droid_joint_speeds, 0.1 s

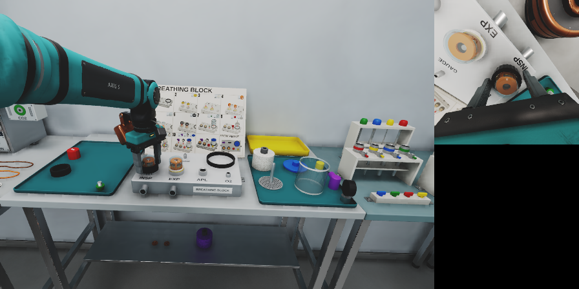R joints 24 -2 109 0 73 -66, 575 -231 75, 0 0 -100, -67 74 0, 68. Camera -76 -241 436, 86 -29 -41, -30 -95 4

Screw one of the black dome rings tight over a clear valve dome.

[0.00, 0.00, 0.00, 0.00, 0.00, -0.54, 0.38]
